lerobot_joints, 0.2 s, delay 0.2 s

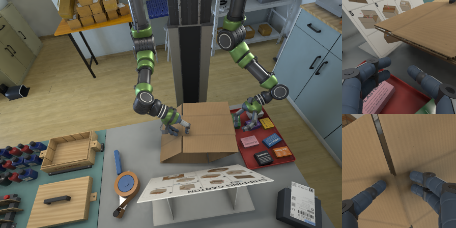R joints -7 -4 92 60 -76 96, 454 -35 912, 5 34 -94, -14 -93 -34, 37, tips 0 -29 144, 12 25 146, -12 26 146. L joints 47 -10 76 51 -106 -36, 396 250 877, 78 -52 -35, -61 -74 -26, 26, tips 0 22 146, 12 -21 147, -12 -21 147. Torso joints 782. Base. Camera 877 29 1611, -60 -14 -79, -9 99 -11
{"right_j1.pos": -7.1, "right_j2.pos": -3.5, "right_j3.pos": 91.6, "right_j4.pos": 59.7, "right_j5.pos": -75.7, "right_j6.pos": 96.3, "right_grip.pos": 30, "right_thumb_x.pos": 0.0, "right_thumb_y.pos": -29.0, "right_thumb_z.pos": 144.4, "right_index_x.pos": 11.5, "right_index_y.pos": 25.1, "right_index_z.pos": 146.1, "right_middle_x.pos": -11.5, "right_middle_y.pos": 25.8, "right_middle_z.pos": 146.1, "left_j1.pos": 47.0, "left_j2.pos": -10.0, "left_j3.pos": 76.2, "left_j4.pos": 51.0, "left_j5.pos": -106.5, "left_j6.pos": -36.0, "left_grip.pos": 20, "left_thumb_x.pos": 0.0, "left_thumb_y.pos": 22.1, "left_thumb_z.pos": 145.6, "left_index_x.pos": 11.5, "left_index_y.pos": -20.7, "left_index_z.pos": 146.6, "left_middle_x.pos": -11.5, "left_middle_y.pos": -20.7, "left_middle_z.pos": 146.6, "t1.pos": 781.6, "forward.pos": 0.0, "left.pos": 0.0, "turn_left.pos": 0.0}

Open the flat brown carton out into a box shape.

{"right_j1.pos": -5.4, "right_j2.pos": -4.0, "right_j3.pos": 93.8, "right_j4.pos": 59.4, "right_j5.pos": -78.0, "right_j6.pos": 96.9, "right_grip.pos": 33, "right_thumb_x.pos": 0.0, "right_thumb_y.pos": -31.0, "right_thumb_z.pos": 145.6, "right_index_x.pos": 11.5, "right_index_y.pos": 28.9, "right_index_z.pos": 146.3, "right_middle_x.pos": -11.5, "right_middle_y.pos": 29.2, "right_middle_z.pos": 146.3, "left_j1.pos": 47.0, "left_j2.pos": -10.0, "left_j3.pos": 76.2, "left_j4.pos": 50.9, "left_j5.pos": -106.4, "left_j6.pos": -36.0, "left_grip.pos": 21, "left_thumb_x.pos": 0.0, "left_thumb_y.pos": 22.3, "left_thumb_z.pos": 145.5, "left_index_x.pos": 11.5, "left_index_y.pos": -21.1, "left_index_z.pos": 146.7, "left_middle_x.pos": -11.5, "left_middle_y.pos": -21.1, "left_middle_z.pos": 146.7, "t1.pos": 781.6, "forward.pos": -0.1, "left.pos": 0.1, "turn_left.pos": 0.0}
